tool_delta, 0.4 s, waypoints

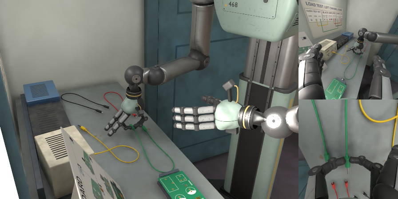R -69 665 1043, -6 100 -3, -90 -7 -44, 6, tips 0 -14 128, 23 103 129, 0 9 130, -23 102 130. L 126 409 752, -77 17 62, 63 0 78, 126, tips 0 76 145, 23 -74 147, 0 -74 147, -23 -74 147. Base. Camera 691, 0 45 89, 100 0 0

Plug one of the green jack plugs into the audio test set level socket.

R515530455473500453494t500516490i500500500m500476481r500500500 L500500500500500500500 B500500500
